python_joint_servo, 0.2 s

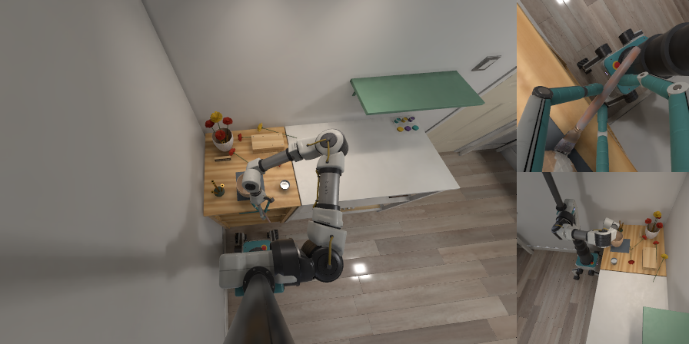R joints 108 18 -127 116 -69 68 143, 270 -55 868, -31 -20 -93, -49 87 -2, 30, tips 0 -5 198, 25 15 199, -26 14 200. Torso joints 351. Base. Camera 70 -9 1854, 42 -3 -91, -8 -100 0
arm.servo_j([1.891, 0.321, -2.220, 2.016, -1.204, 1.182, 2.494])
arm.gripper.move(0.030)
arm.move_thumb(0.000, -0.005, 0.198)
arm.move_index(0.025, 0.015, 0.199)
arm.move_middle(-0.026, 0.014, 0.200)
torso.move(0.351)
base.move(0.000, 0.000, 0.000)

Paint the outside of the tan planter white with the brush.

arm.servo_j([1.913, 0.342, -2.232, 2.028, -1.248, 1.222, 2.347])
arm.gripper.move(0.027)
arm.move_thumb(0.000, 0.012, 0.191)
arm.move_index(0.023, 0.001, 0.197)
arm.move_middle(-0.025, 0.001, 0.198)
torso.move(0.350)
